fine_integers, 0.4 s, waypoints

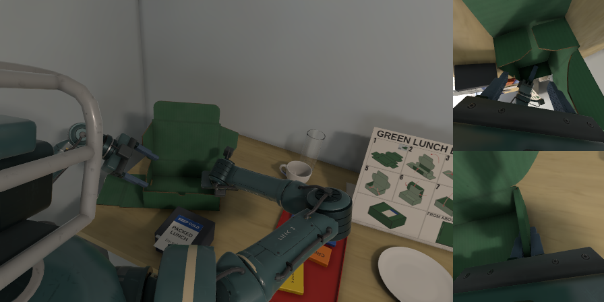R 579 -271 25, 60 0 -80, 1 -100 1, 10. L 539 -58 112, 9 -80 -60, 89 -20 41, 80. Base. Camera -162 -225 719, 80 -6 -59, -1 -100 9
57936,-27094,2544,29776,259,9881,954,53880,-5810,11158,18950,12310,-5067,7993,0,0,0

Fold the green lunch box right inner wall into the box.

58101,-27191,1028,29475,83,10146,807,54385,-5801,12615,22149,9121,256,7544,6,2,3
